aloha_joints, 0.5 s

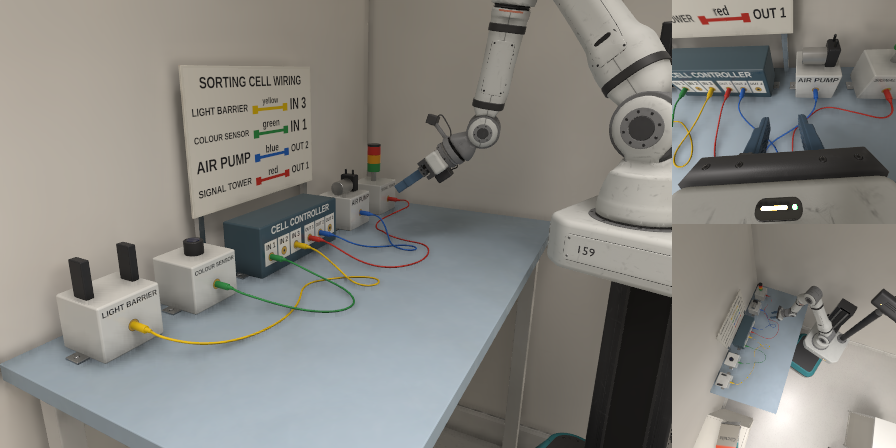R joints 95 31 138 -35 -43 8, 106 -502 146, 33 -72 -61, -91 -42 -1, 40. Torso joints 548. Base. Camera 1032 271 406, -65 -71 -29, -74 67 -1
[1.653, 0.546, 2.415, -0.605, -0.758, 0.138, 0.36, 0.548, 0.000, 0.000, 0.000]

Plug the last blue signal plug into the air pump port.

[1.651, 0.487, 2.486, -0.622, -0.771, 0.130, 0.36, 0.548, 0.000, 0.000, 0.000]
